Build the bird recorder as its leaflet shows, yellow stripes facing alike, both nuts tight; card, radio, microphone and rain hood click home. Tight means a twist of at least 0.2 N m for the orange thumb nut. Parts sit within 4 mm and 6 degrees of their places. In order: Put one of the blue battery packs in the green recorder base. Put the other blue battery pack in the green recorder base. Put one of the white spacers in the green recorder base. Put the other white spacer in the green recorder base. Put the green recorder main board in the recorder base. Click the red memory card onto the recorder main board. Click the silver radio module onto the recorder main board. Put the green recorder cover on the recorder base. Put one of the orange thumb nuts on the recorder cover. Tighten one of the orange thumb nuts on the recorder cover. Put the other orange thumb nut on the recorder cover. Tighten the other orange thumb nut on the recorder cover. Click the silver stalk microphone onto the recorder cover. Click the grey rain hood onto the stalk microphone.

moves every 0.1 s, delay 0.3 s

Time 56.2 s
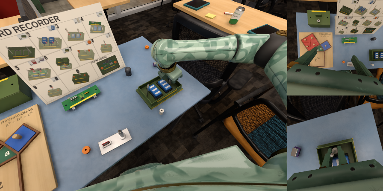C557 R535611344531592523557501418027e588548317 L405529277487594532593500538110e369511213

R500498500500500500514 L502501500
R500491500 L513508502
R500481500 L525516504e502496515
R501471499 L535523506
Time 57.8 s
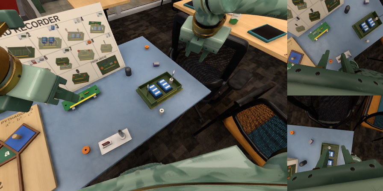C557 R549563333518593533587501450040e609524305 L459564289509594533595501469037e383512258

R522458480498478500500e524490469 L545528507501525499500
R523458480499478500500e521487467 L546528507501525499500
R522460481499480500500e517490471 L544528506501523499500
R516469484499484499500e512490476 L539526506500517499500
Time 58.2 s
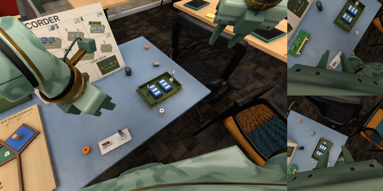C557 R559545325507593536598500481040e621520292 L479577292522594527577500436037e395525276

R511478489499489499500e510486476 L534523506500510500500
R508484493499492500500e507486478 L533521507501505500500
R505490495e505492486 L538524507501503499500
R502497498 L539526508
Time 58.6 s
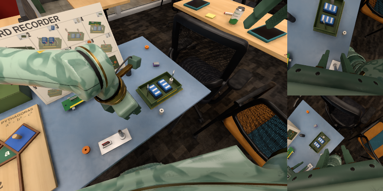C557 R566532318498594535600500505040e627515280 L496588295528594520558500419037e409538285

L534523508501500500500
L524517505
L513508502
hold
